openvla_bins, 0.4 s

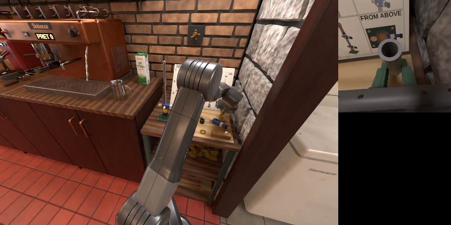R 365 -23 863, 20 23 95, 96 17 -24, 22. Base. Camera 530, 0 -81 -59

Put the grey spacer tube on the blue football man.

117 88 98 128 128 128 1 128 128 128
